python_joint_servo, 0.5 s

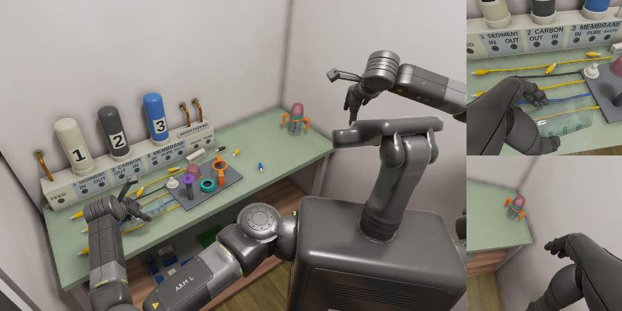R joints 124 16 -77 97 -96 102 -101, 434 7 1195, 0 0 -100, 100 0 0, 96, tips 15 -12 123, 21 106 124, 4 106 125, -13 107 122, -28 104 102. L joints 102 144 -93 113 98 -57 33, 164 605 943, 34 -42 -84, -57 -80 17, 50, tips 15 -13 124, 23 -78 125, 6 -78 125, -10 -40 59, -21 -40 53. Torso joints 256. Base. Camera -383 198 1703, 75 15 -65, 19 -98 -1
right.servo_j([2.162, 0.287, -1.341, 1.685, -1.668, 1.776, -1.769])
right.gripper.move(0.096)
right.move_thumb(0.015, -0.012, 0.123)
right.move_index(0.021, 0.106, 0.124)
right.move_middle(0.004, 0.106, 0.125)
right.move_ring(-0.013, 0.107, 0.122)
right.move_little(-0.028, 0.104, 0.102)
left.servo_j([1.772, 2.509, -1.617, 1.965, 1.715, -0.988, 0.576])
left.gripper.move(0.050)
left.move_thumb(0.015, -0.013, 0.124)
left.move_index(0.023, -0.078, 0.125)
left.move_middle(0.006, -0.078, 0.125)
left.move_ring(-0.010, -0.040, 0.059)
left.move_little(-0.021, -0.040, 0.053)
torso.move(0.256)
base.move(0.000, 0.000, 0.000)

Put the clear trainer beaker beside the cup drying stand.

right.servo_j([2.162, 0.287, -1.341, 1.686, -1.668, 1.776, -1.768])
left.servo_j([1.513, 2.295, -1.135, 2.034, 1.693, -1.308, 0.661])
left.gripper.move(0.035)
left.move_thumb(0.016, -0.034, 0.121)
left.move_index(0.023, -0.067, 0.124)
left.move_middle(0.006, -0.068, 0.123)
left.move_ring(-0.011, -0.042, 0.057)
left.move_little(-0.021, -0.041, 0.051)
